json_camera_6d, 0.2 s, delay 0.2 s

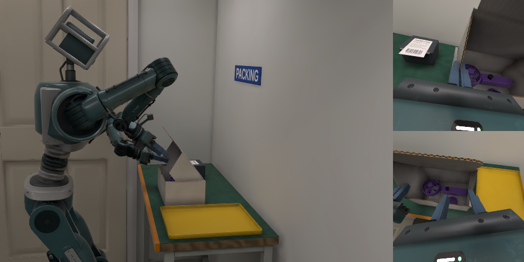R -142 89 1642, 70 60 38, 48 -1 -88, 46. L -144 134 1869, 93 27 24, 19 19 -96, 2. Base. Camera 594, 3 -98 -17
{"right": {"position": [-0.142, 0.089, 1.642], "rotation": [0.524, -0.798, 0.298, 0.479, -0.013, -0.878], "gripper": 0.046}, "left": {"position": [-0.144, 0.134, 1.869], "rotation": [0.305, -0.943, -0.130, 0.187, 0.193, -0.963], "gripper": 0.002}, "base": [0.000, 0.000, 0.000]}

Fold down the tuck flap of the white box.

{"right": {"position": [-0.163, 0.042, 1.660], "rotation": [0.447, -0.710, 0.543, 0.674, -0.132, -0.727], "gripper": 0.056}, "left": {"position": [-0.144, 0.134, 1.869], "rotation": [0.307, -0.943, -0.132, 0.181, 0.194, -0.964], "gripper": 0.001}, "base": [0.000, 0.000, 0.000]}
